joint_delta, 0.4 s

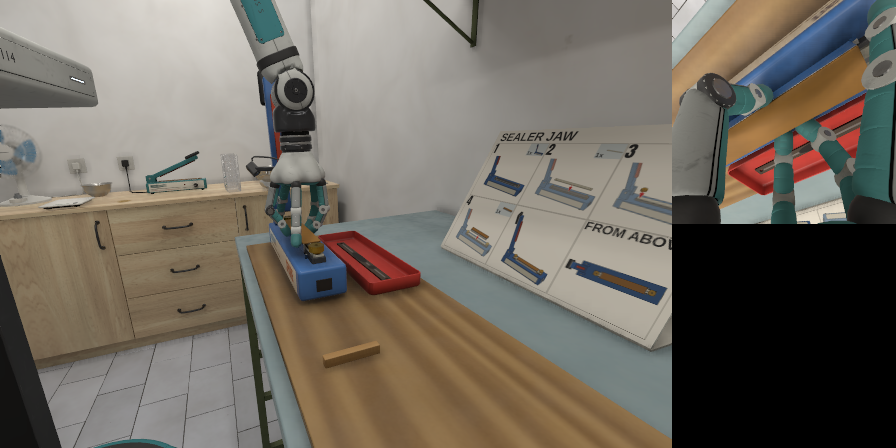R joints -2 54 105 -1 21 -2, 550 14 96, 0 -1 -100, 100 9 0, 27, tips 0 -29 146, 94 -31 143, 11 14 146, -11 14 146, -98 -32 141. Torso joints 868. Camera 473 -615 266, 22 94 -25, 97 -24 -4

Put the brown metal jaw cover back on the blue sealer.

R500509495500496500485t500509496i500500500m501492497r499494498l498499499
